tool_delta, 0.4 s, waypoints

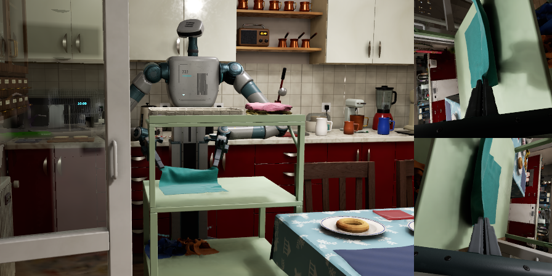R -224 418 2267, 46 56 -69, 12 -81 -58, 2. L 44 419 2323, -18 55 -81, -12 81 57, 2. Base. Camera 1301, 0 12 99, 100 -1 0

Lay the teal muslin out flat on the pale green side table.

R503454491500501500499 L503546490500500500499 B500500500
